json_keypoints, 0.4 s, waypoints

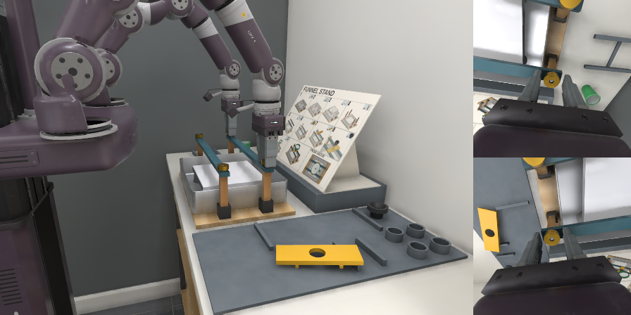R 475 -88 163, 2 -1 -100, -2 100 -1, 43. L 473 282 164, 0 0 -100, -1 100 0, 43. Base. Camera 192 -804 406, 26 92 -30, 96 -27 -1
{"right": {"points": [472.6, -87.3, 283.3, 475.4, -119.4, 163.5, 474.1, -56.5, 163.2]}, "left": {"points": [472.7, 282.3, 283.9, 472.6, 313.7, 163.9, 473.0, 251.0, 163.9]}, "base": [0.0, 0.0, 0.000]}

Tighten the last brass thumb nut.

{"right": {"points": [474.2, -89.7, 282.8, 501.6, -105.9, 162.9, 449.4, -70.9, 162.7]}, "left": {"points": [472.4, 282.2, 283.8, 447.5, 299.8, 163.6, 498.9, 263.9, 164.0]}, "base": [-0.5, -0.3, 0.000]}
